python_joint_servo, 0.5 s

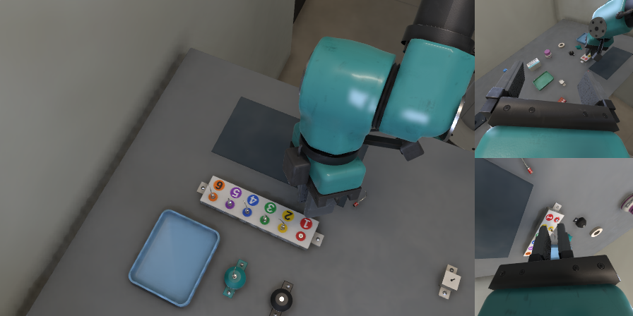R joints -22 68 62 -16 38 49, 809 74 78, 27 25 -93, 25 91 32, 15. L joints -10 15 138 14 -49 127, 559 246 293, 97 -7 -24, -17 -89 -42, 94. Camera 968 188 656, -17 -35 -92, -83 55 -6
right.servo_j([-0.389, 1.191, 1.084, -0.286, 0.666, 0.848])
right.gripper.move(0.015)
left.servo_j([-0.168, 0.266, 2.409, 0.242, -0.858, 2.217])
left.gripper.move(0.094)

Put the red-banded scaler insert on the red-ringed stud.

right.servo_j([-0.373, 1.089, 1.325, 0.014, 0.249, 1.328])
right.gripper.move(0.032)
left.servo_j([-0.168, 0.266, 2.409, 0.243, -0.858, 2.216])
